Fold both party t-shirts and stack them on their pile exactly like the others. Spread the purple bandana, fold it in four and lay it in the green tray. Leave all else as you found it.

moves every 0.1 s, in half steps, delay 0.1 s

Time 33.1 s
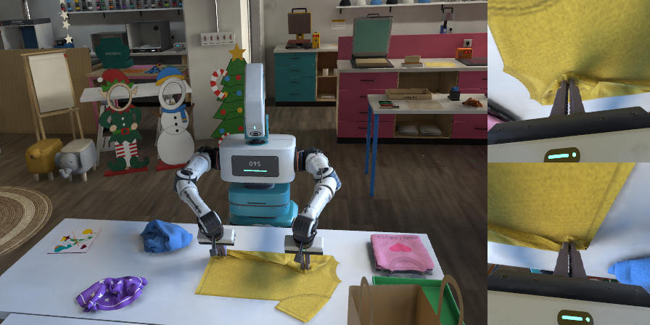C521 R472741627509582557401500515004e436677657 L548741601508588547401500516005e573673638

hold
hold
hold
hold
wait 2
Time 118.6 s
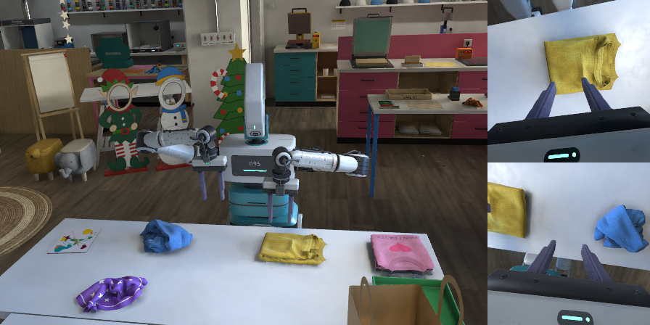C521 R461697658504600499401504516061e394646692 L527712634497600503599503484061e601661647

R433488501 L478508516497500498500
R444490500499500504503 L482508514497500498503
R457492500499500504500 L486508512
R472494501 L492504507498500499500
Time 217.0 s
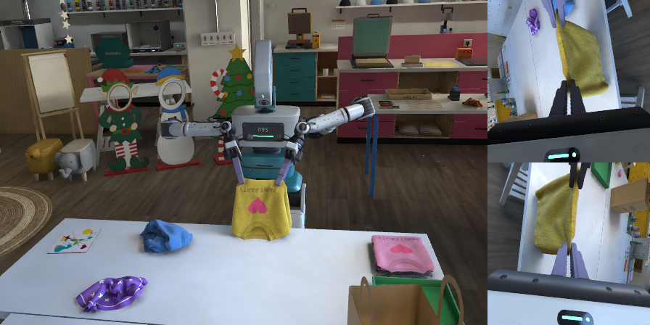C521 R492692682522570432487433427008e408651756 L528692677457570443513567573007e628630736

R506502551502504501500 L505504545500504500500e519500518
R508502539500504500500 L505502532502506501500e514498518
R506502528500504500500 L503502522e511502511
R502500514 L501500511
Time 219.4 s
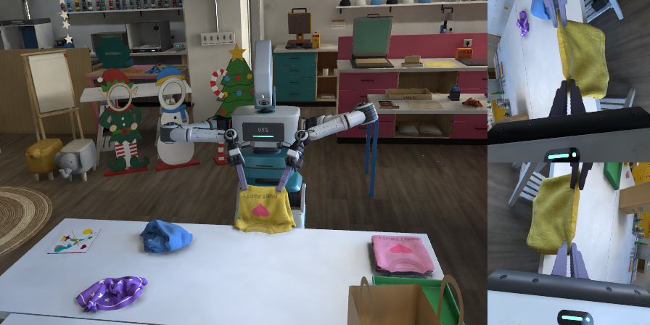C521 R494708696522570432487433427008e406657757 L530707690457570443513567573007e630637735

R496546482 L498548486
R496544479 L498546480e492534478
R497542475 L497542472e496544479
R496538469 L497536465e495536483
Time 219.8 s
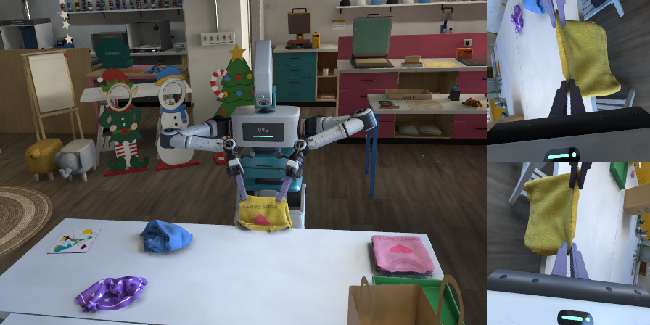C521 R494718692523570432488433427008e406664756 L530718687458570443512567573007e628643730

R494532462 L495530461
R493526457 L492524458
R493520454 L493522454
R494518452 L494518452
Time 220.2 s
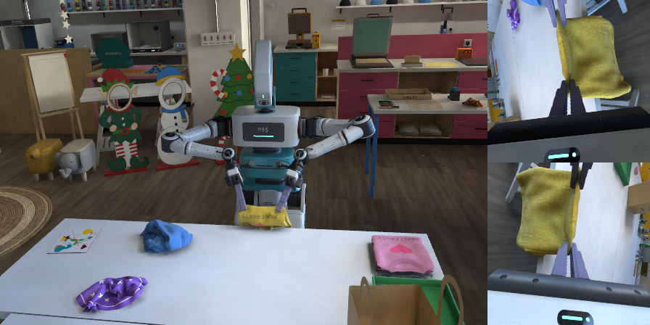C521 R492726684523570433488433427008e407668755 L528725678458570443512567573007e625648726

R494516452e515500487 L494516452
R493514451 L493514451
R491512450 L493512451
R493512451 L493512451
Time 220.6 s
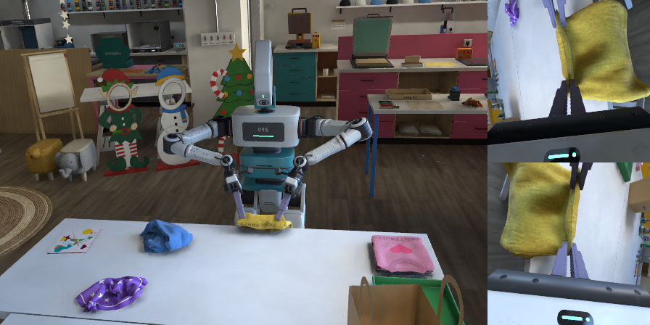C521 R491729673523570433488433427008e410669752 L527729667458570443512567573007e621650723

R493512451 L494512449
R493510451 L494512449
R493510451 L493510451
R495508455 L495508455e481514488
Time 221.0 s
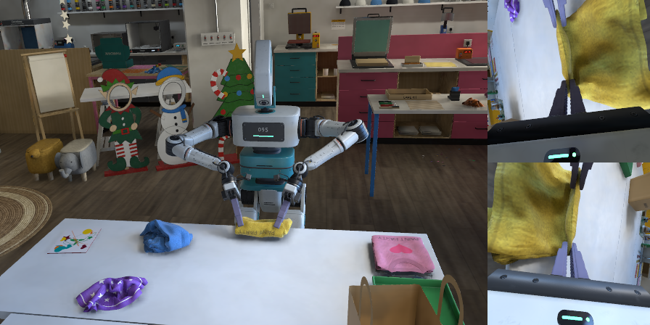C521 R489732662523570433488433426008e413670750 L525732656458570443512567573007e616651719

R494506459 L495506461e483514489
R495504468 L496504469
R496502479 L496502479
R497502490 L499500489
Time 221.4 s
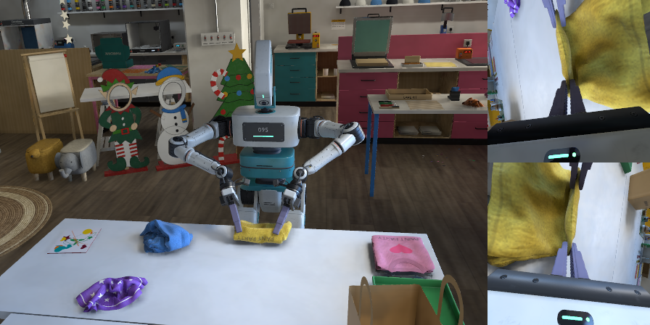C521 R488734653523570433488433426008e417670747 L524734648458570443512567573007e612653717

R500500497
hold
hold
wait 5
R502498514 L502500514
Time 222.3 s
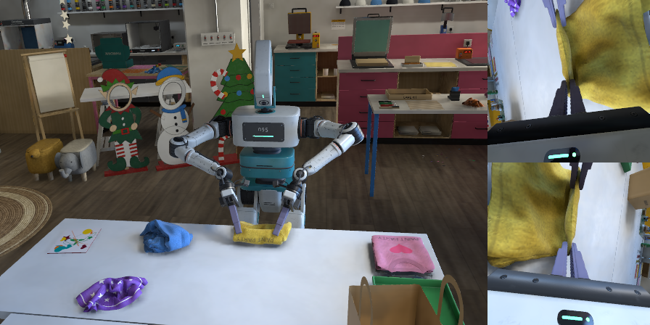C521 R487734652523570432488433427008e417671746 L523734646458570443512567573007e611653717

R503498528 L503498528
R504496534 L505496532
R505498532e489490507 L505498532
R504498518e495494503 L502498520
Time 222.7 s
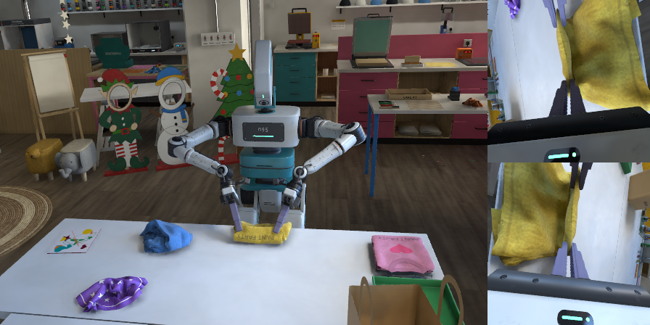C521 R488733657523570432488433427008e415671748 L524733651458570443512567573007e614653718

Re500498500 L501498506
hold
hold
hold
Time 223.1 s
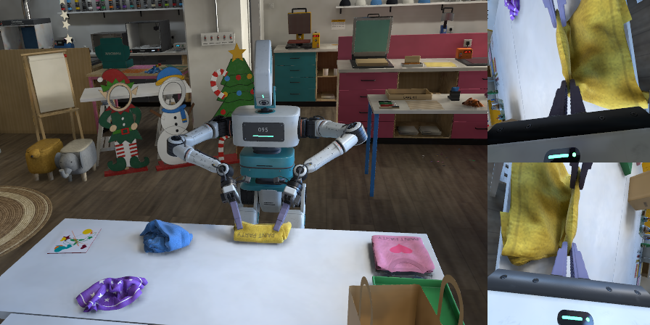C521 R489733659523570432488433427008e414670749 L525733653458570443512567573007e615653719

hold
hold
R500500500500500500528 L500500500500500500529
hold
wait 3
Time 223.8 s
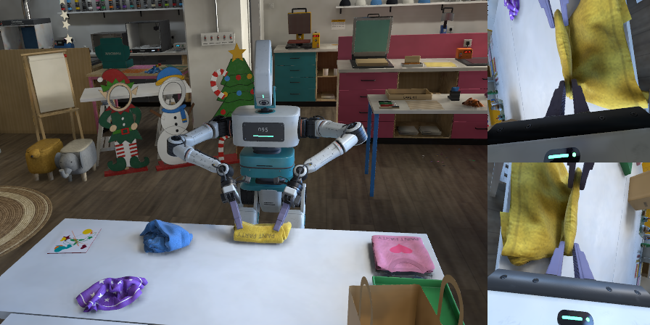C521 R489733659523570432488433427031e414670749 L525733653458570443512567573026e615653719

hold
hold
hold
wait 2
R500498503 L500498500
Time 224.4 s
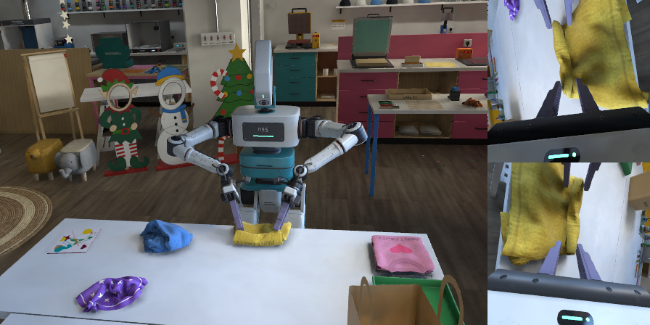C521 R489733659523570432488433427036e414670749 L525733653458570443512567573036e615653719

R501488506497500500500 L501488506497500500500
R501474511493500502500 L501474511494500501500
R503460522490500503500 L503460522489500501500
R504452534486500502500 L506454535486500502500
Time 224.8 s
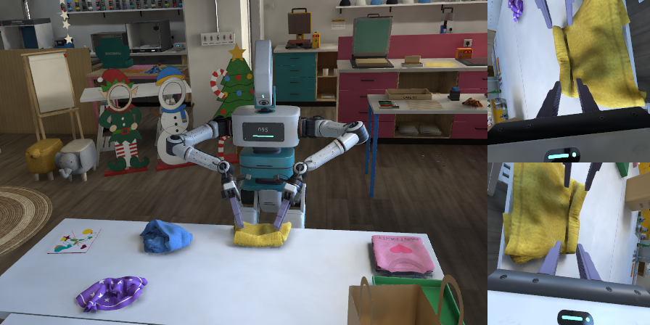C521 R489729661522568430489431429036e413669749 L525729655457568440511569571036e617653720

R509460550480500502500 L509462550480500502500
R509474566476500504500 L511474564478500503500
R512482573476500504500 L509482573476500504500e531534519
R513488574478500503500 L509488573476500504500e526532515
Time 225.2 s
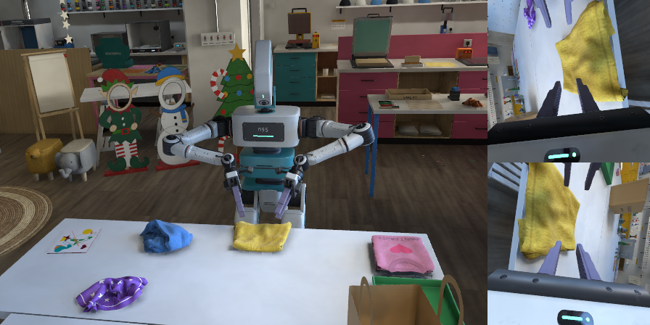C521 R491721673520557420491420441036e408670754 L527721668456557431510580560036e625656724

R512496573475500503500 L510494574475500503500e517544511
R510502571472500503500 L512502573472500503500e509552505
R510514569472500503500 L510514569472500503500
R511526564471500505500e515564507 L508526565471500505500
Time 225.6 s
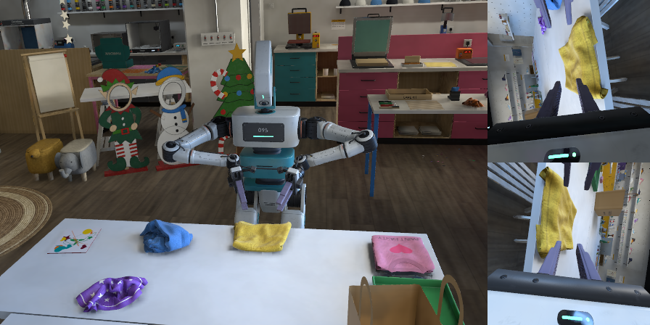C521 R493721690519541411493410458036e406679757 L530721684455541421507590542036e630665727

R510536559471500505500 L506536561471500505500e492596507
R509542553469500504500 L505540555471500505500e499610524
R507544543469500504500 L505542542469500504500e495600529
R507540533473500505500 L504542534472500503500e492582529
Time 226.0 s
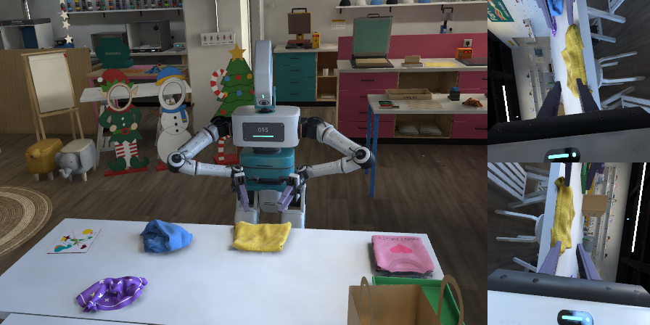C521 R495729702518520404496402479036e410694760 L532729697454521414503597522036e628685729

R506534522479500504500 L502538524479502504500e493562528
R503526515486500502500 L502528514485502503500e495540519
R501514506492500501500 L499514507
L499504502
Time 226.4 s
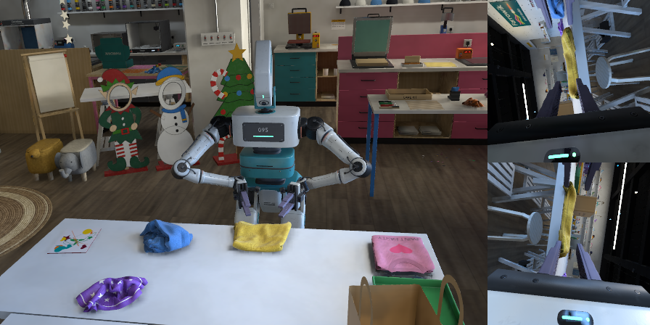C521 R496736707517507402499400492036e415705762 L532736701453507412501600507036e627699734

L500500500500500500500
R500500500
hold
L501502498503498502500
L504502495507496508500
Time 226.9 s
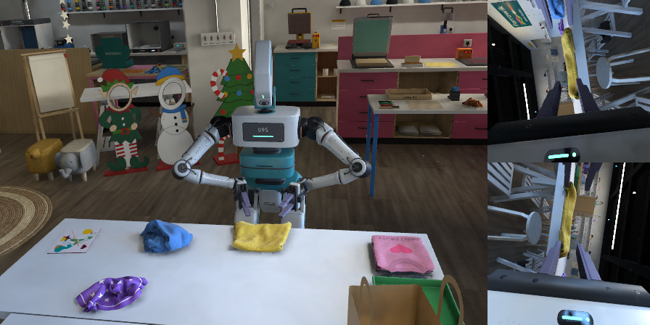C521 R496736707518506402499400493036e415705762 L532736702453507412501600507036e627700735

L507502495512492514500
L508502493515490517497
L509504492517490521500
L509506492518488522500
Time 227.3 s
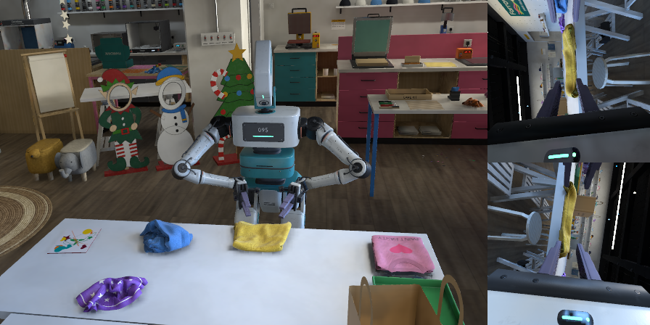C521 R496736707518506402499400493036e415705762 L533737700457510410491598515036e627701735

L509506492520488523500
L509504492520488523500
L511504493520488523500e500498500
L509506492520488523500
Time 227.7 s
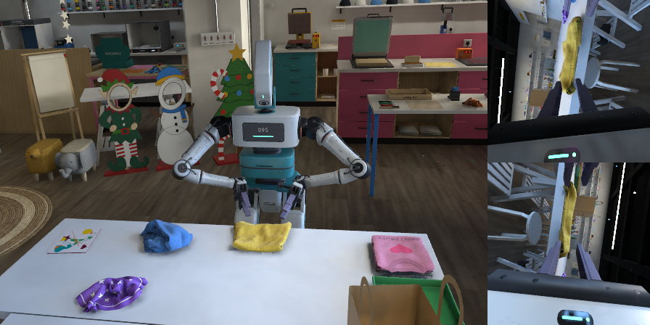C521 R496736707518506402499400493036e415705762 L535738698463516409472592528033e627702737

L507504491520488523500
L509506492520488523497
L509506492518488522500
L508506493518488522500
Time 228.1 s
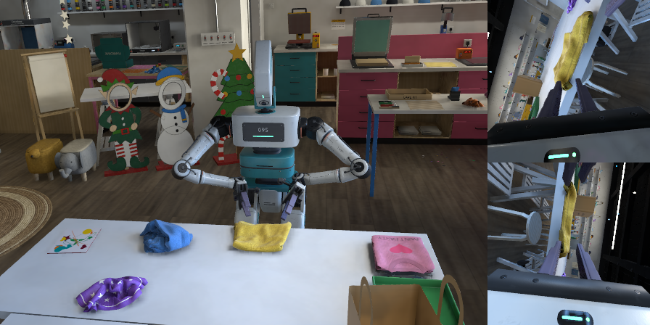C521 R496736707518506402499400493036e415705762 L537739697468525409453580538033e628702737

L508506493520488523500
L508506493520486523500
L509506492518484522500e497498498
L508506493516484522500
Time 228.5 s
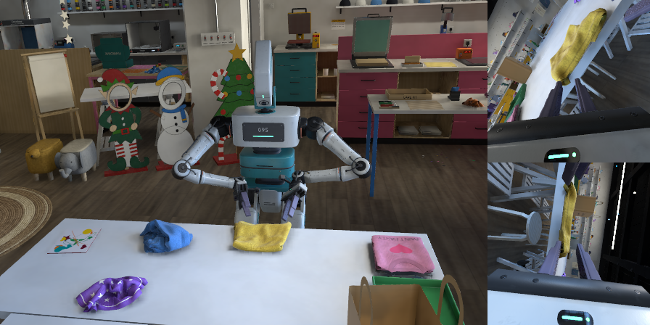C521 R496736707518506402499400493036e415705762 L539740695472533410437564543030e629702738

L506506492514482521500
L508508493516482522500
L508506493516482522500
L509506495514482521500
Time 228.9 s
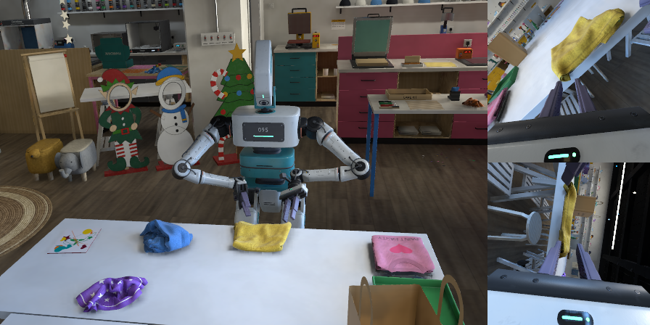C521 R496736707518506402499400493036e415705762 L541742693478540411421547541030e628703738

L508506496514482521500
L508506493516482522500
L506506492516480522500e495502496
L506506492516480522500e497500495
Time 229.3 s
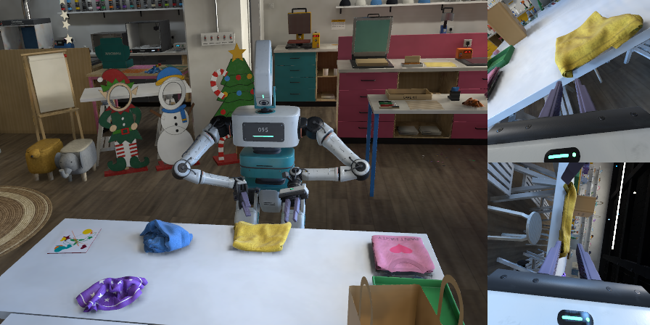C521 R496736707518506402499400493036e415705762 L543743692483547413410528533030e628704739

L506506489514482524500e498498499
L504506488514482521500
L505504487514484518500
L502502484510488516500
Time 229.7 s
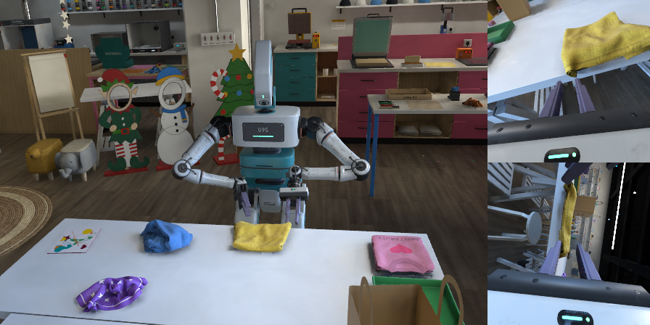C521 R496736707518506402499400493036e415705762 L544745690487554417403508521030e627704738

L499502482505492509500
L498500480
hold
hold
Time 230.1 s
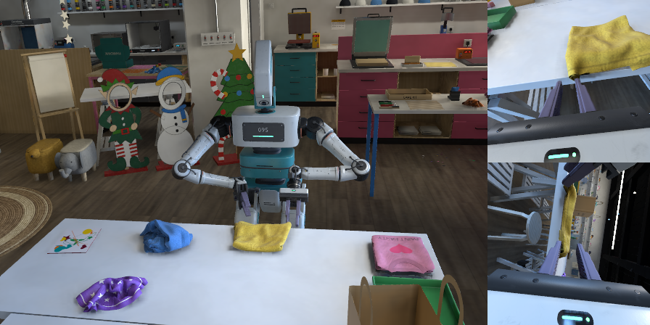C521 R496736707518506402499400493036e415705762 L544745686488558419401500515030e627703738

hold
L501500493
L503500487
L501498486
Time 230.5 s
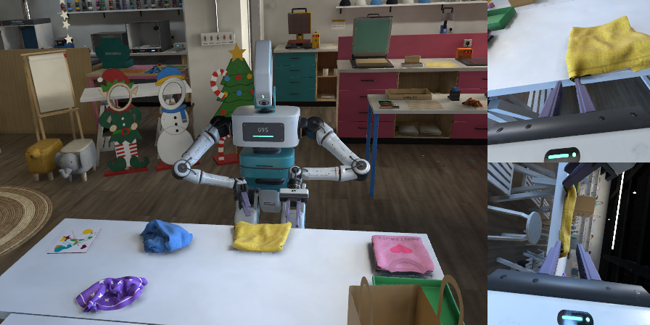C521 R496736707518506402499400493036e415705762 L544745685488558419401500515030e627703738

L499498489
L497494490
L499490492
L499488492
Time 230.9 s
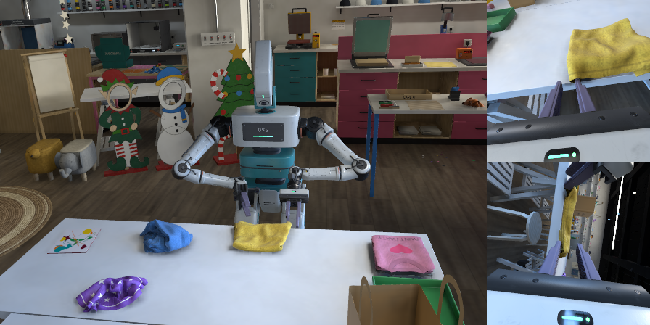C521 R496736707518506402499400493036e415705762 L544744682488557419401500515030e627702737

L499488489
L497488488
L499490489
L499494492
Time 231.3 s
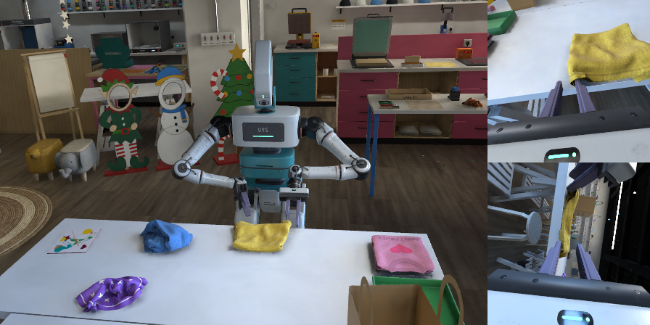C521 R496736707518506402499400493036e415705762 L543741680488557419401500515030e627701736

L499498494500500500492
L496498499
L494500501500500500484
L492500501
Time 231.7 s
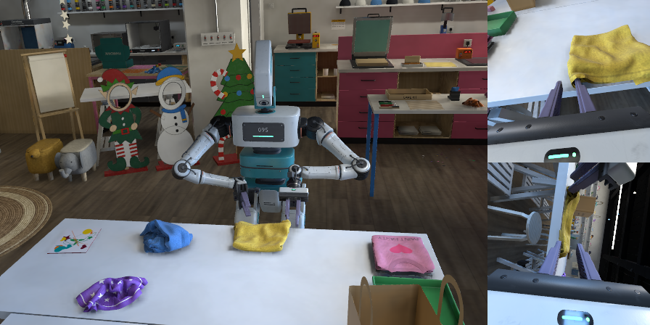C521 R496736707518506402499400493036e415705762 L543741679488558419401500515021e626701735

L492500501500500500486
L492500501
L492500501
hold
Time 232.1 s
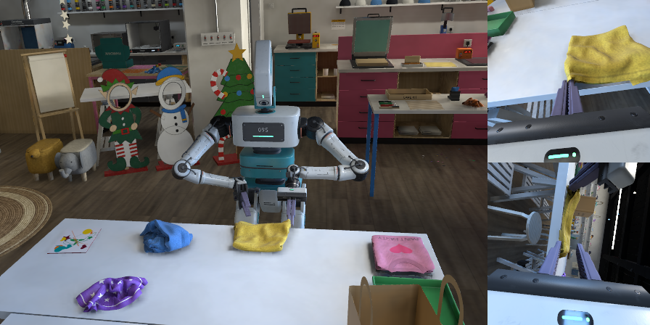C521 R496736707518506402499400493036e415705762 L541741679488558419401500515003e625702734

hold
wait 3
L502498501501506496500
L503496502499510492500e510482497
L505494504500514487500
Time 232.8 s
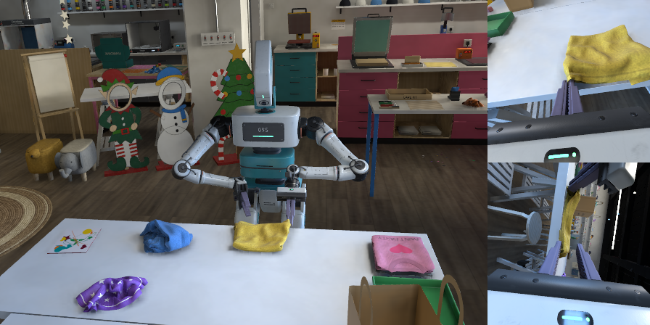C521 R496736707518506402499400493036e415705762 L541741679487558420401501517003e625702734

L506492505502520481500
L509492507500524477500
L511490509501526476500
L511488509501526476500
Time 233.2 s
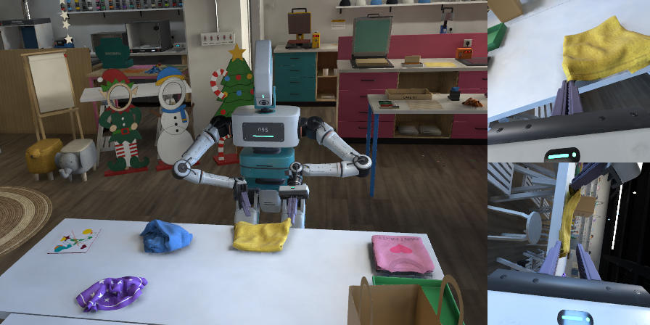C521 R496736707518506402499400493036e415705762 L542739680484560421406514531003e628696734

L514490508501526476500
L514490508501526476500
L514488508500528477500
L515488510499530479500
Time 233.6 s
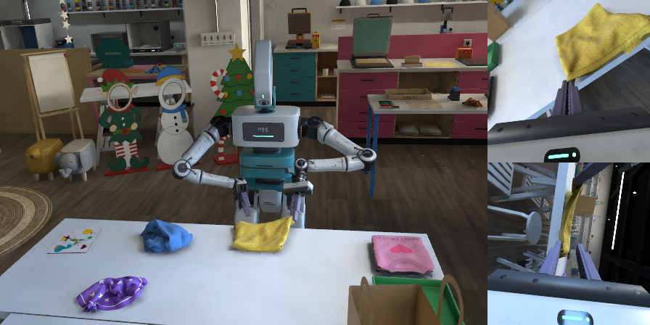C521 R496736707518506402499400493036e415705762 L545737682480564426418531549003e634689736

L517488511498530480500
L517488511498530480500
L519488512498530480500
L520486510498530480500
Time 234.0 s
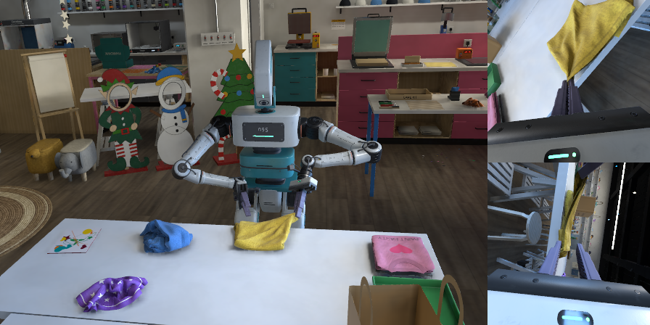C521 R496736707518506402499400493036e415705762 L549734684473566430438543565003e641682741

L520486510498530480500
L519488512499530482500
L519488515499532482500
L519488515498532483500
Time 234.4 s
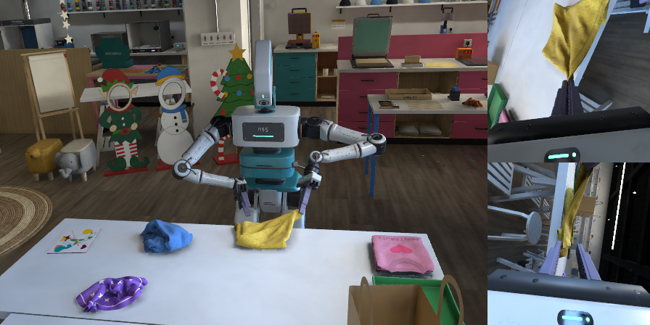C521 R496736707518506402499400493036e415705762 L553731687468569436461552576003e647675748

L519488515498534486500
L519488515497534488500
L519486512497534488500
L517488514497532488500
